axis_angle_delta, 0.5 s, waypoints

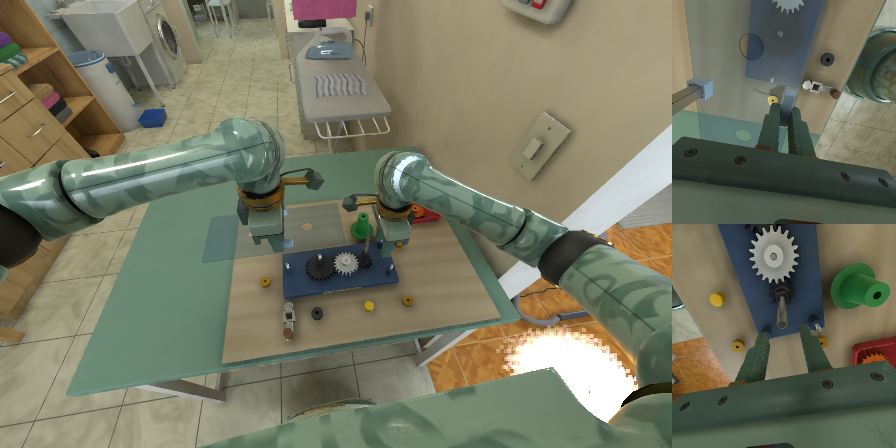R 436 -181 119, 1 0 -100, 100 -3 1, 38. L 426 49 200, -1 1 -100, -100 3 1, 11. Base. Head -10 51. Camera 130 -14 602, 62 -11 -78, -18 -98 0

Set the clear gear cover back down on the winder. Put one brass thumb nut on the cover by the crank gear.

right position: -1.2 -11.6 0.7; rotation: -0.85 0.52 0.08 0.5
left position: -2.6 -12.9 -1.3; rotation: -0.18 -0.98 0.00 0.5; gripper: 0.0
base: 0.0 0.0 0.0
head: -0.1 0.0
